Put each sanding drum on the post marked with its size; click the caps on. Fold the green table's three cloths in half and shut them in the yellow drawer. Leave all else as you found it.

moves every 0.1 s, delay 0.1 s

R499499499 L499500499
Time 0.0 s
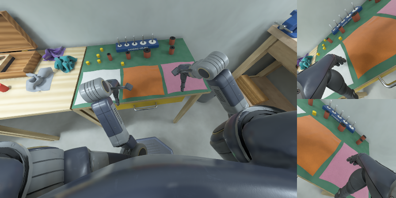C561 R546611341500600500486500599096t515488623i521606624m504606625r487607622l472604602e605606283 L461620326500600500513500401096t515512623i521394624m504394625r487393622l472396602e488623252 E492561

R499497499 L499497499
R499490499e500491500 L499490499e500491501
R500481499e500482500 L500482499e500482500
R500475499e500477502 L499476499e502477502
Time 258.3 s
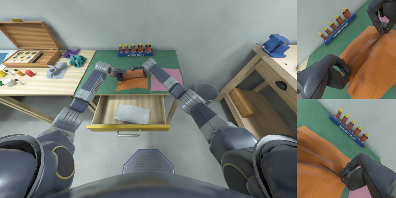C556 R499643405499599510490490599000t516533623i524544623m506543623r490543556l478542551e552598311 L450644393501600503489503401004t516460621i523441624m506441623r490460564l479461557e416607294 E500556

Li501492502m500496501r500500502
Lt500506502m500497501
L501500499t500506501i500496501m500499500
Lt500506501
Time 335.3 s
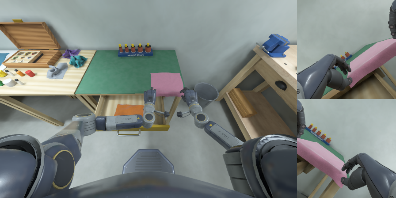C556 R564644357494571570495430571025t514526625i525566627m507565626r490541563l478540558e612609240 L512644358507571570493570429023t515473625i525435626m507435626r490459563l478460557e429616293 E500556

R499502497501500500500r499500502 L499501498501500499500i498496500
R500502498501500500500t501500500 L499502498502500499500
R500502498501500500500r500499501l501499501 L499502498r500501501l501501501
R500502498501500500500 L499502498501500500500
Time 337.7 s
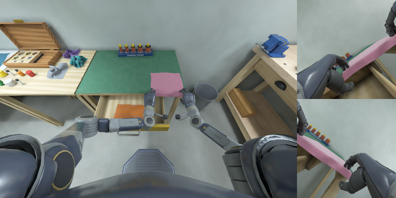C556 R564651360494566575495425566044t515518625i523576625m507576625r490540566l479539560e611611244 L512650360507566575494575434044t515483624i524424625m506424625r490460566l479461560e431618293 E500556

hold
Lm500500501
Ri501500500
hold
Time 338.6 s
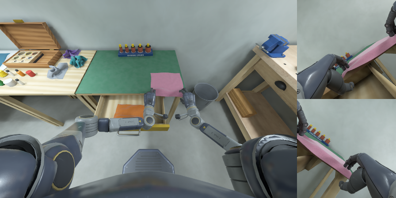C556 R564650360494566575495425566042t515520625i524576625m506576625r490540566l479539560e611611244 L512650360507566575494575434044t515483624i524423626m507423626r490460566l479461560e431617293 E500556

Rt501509500
hold
hold
Li500502500
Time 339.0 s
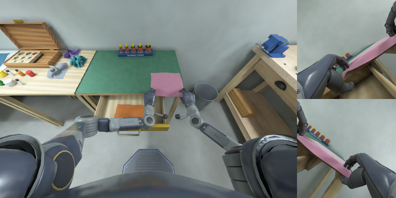C556 R564650360494566575495425566028t517533625i524576625m506576625r490540566l479539560e611611244 L512650360507566575494575434044t515483624i524423626m506423626r490460566l479461560e431617293 E500556

Lm500501500
Li500502499
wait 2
Lm500501500
Li500502500
Lt501489500
Lt501489501
Lt501489500
Lt501490500
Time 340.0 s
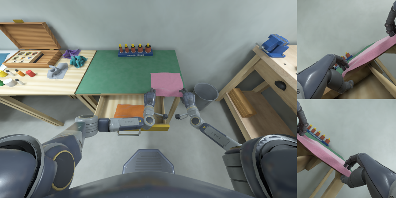C556 R564650360494566575495425566027t517535625i524576625m506576625r490540566l479539560e611611244 L512650360507566575494575434037t516475625i524423625m507423625r490460566l479461560e431617293 E500556

hold
hold
hold
hold
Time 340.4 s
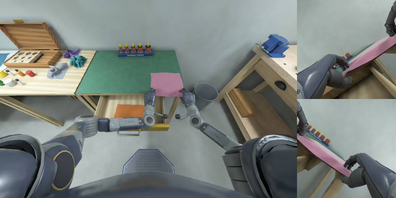C556 R564650360494566575495425566027t517535625i524576625m506576625r490540566l479539560e611611244 L512650360507566575494575434027t517465625i524423625m507424625r490460566l479461560e431617293 E500556

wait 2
R501502503498500500500 L499502502498499500500
R501500503 L499500503
R501497503498499499500 L499496503e499496504
R500493502 L498493502
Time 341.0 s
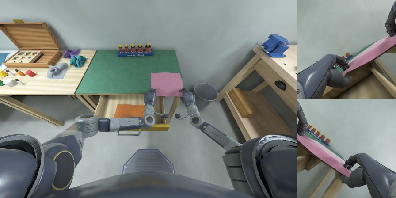C556 R565650360494567574495425567027t517535625i524576625m506576625r490540566l479539560e611611244 L512650361507567574494574433026t517465625i524424625m507424625r490460566l479461560e431617293 E500556

R499490500499500500500 L499490500499500500500
R499488498 L499489498
R500492498 L499492498
hold
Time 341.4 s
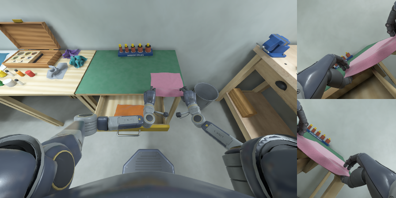C556 R564647360494568573494427568027t517535625i524576625m506576626r490540566l479539560e612610243 L512647360507568573494573432026t517465625i524425625m507424625r490460566l479461560e430616293 E500556

hold
hold
hold
hold
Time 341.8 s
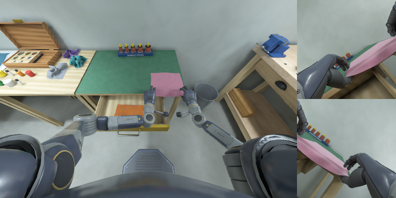C556 R565646360494568573494427568027t517535625i524576625m506576626r490540566l479539560e612610243 L511646361507568573494573432026t517465625i524425625m507424625r490460566l479461560e430616293 E500556

R499496499t498503500i500496500m501495500 L500497499t498497500i500503501m500504500
R499493499t498504500i500495500m501494500 L500494499t498496500i500504501m500505500
R500493499t498504500i500495500m501494500 L499494499t498496500i500505500m500505500
R500495499t499505499i500495500m500494499 L499495499t499496500i500507500m500505500
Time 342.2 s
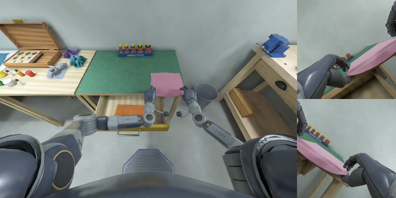C556 R565645360494568573494427568019t515537625i524572625m506571626r490540566l479539560e612609243 L512645360507568573494573432019t516462625i524428626m507428625r490460566l479461560e430616293 E500556

Rt500505499i500495500m500494499 L499496499t500495500i500507500m500505500
R499498499t500504500i500495500m500494500 Lt500494500i500506500m500505500
Ri500495500m500495500 Lt500494500i500507500m500505500
Rt500504500i500495500m500495500 Li500507500m500505500
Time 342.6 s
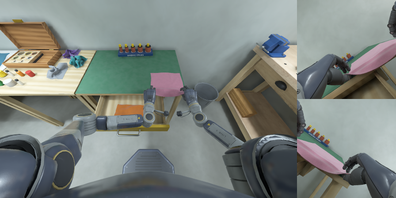C556 R565644360494568573494427568008t515542624i524566625m507564625r490540566l479539560e613609242 L511644360507568573494573432007t515457625i524436626m507434625r490460566l479461560e429616293 E500556

Ri500495500m500495500 Lt500497499i500507499m500505500
Rt500503500i500495500m500495500 Li500507499m500505500
Rt500502500i500495500m500495500 Li500507500m500505500
Ri500495500m500494500 Lm500505500
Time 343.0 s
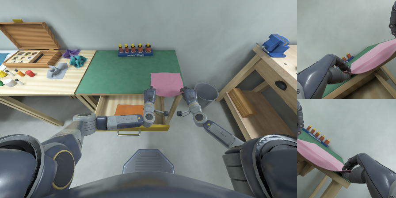C556 R565644360494568573494427568000t515545625i524560626m507558626r490540566l479539560e613609242 L511644360507568573494574432000t515455625i525443626m507440626r490460566l479461560e429616293 E500556

Ri499494500m500493500 Li499507499m500506500
Ri499494500m500493499 Li499508498m500506500
Ri500493499m499491498 Lt501498499m500507499
Ri500493499 Lt501498499m500507499
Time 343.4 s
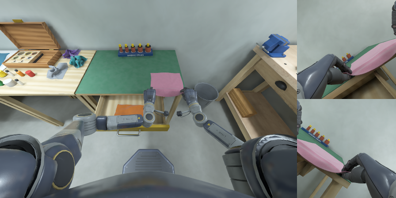C556 R565644360494568573494427568000t515542626i524555626m507555627r490540566l479539560e613609242 L511644360507568573494574432000t514458626i525448626m507445626r490460566l479461560e429616293 E500556

Ri500493498m499496498 Lm499508499
Rt501515496i498494498m499492496l500500499 Lt501488496i497506498m499506497r500500499l500500499
Rt502524492i496491496m499488494r500500497l500500498 Lt502478492i496510496m499509494r500500497l500500497
Rt503531488i495488495m499485492l501500497 Lt504471488i495513494m499511492l501500497
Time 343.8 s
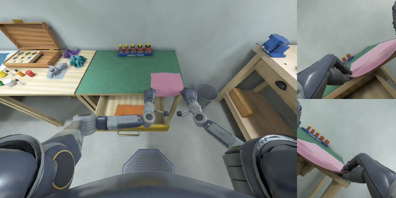C556 R565644360494568573494427568000t515542626i525552626m506553627r490540566l479539559e613609242 L512644360507568573494573432000t514460626i524451625m507449626r490460566l478461559e429616293 E500556

Rr500500497 Lt504472489r500500497
Rt503528488r500500497l501501497 Lr500500497l501499498
Ri497486494m502489493r500500497 Ll501499498
Rr500500497l500500498 Lr500500497l500500498
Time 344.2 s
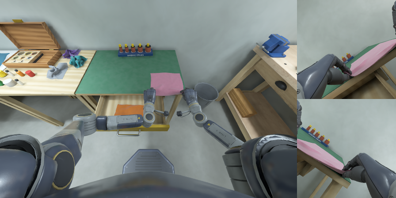C556 R565644360494568573494427568000t514545625i523553626m502549626r490540562l479539556e613609242 L512644360507568573494574432000t514458625i524450626m509448626r490460562l479460556e429616293 E500556

Rr500500497l500500498 Lr500500497l500500498
Rl500500498 Ll500500498
Rr500501498l500501498 Lr500499497l500499498
Ll500499498
Rr499501499l500501499
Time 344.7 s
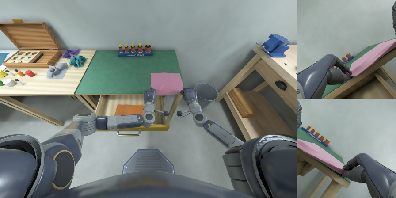C556 R565644360494568573494427568000t517545625i525553626m507550625r491540558l479540552e613609242 L511644360507568573494574432000t514457625i524449626m509448626r490460558l478460552e429616293 E500556

Rr499501499l500501499 Lr500499499l500499499
hold
Rr500501499l500501499 Lr500498499
Rr500501499
Rr500502499e495506497
Re487514489
Re481518485
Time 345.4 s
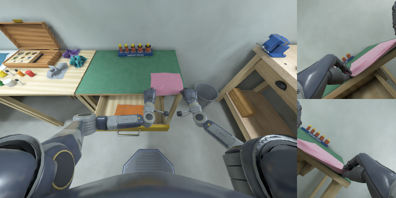C556 R565644360494568573494427568000t517545625i525553626m507550625r490543556l478542551e612610242 L512644360507568573494573432000t514457625i523449626m509448626r490457556l478458551e429616293 E500556

Re478519485
Re477518486 L499499499
R500496501499500500500e488509495 L499496500499500500500
R500492502498500500500e505497505 L499492501497500501500
